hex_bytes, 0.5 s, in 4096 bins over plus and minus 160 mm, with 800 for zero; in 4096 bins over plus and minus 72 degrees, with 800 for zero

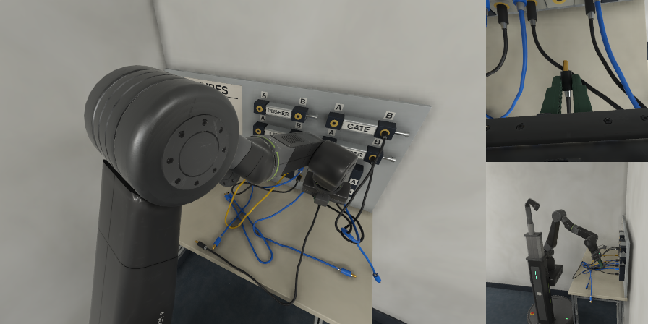R 236 476 433, 19 91 36, 89 0 -46, 13. Base. Head -63 37. Camera 1417, 0 60 80, 100 0 0

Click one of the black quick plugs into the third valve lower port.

A2F7FAA7A800800800FEE800800800800800
